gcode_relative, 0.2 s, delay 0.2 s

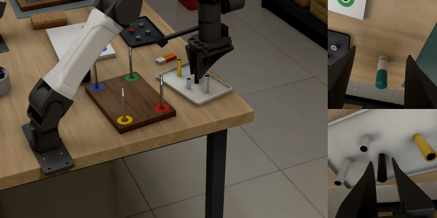R 487 -234 34, 4 0 -100, -5 100 0, 28. L 398 294 122, -2 -5 -100, 4 100 -5, 75. Camera -127 -1314 752, 36 75 -56, 89 -45 -2

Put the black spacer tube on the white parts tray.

T1 G91 G1 X1.5 Y0.2 Z24.8 A0.1 B-0.6 C0.0 S27.8
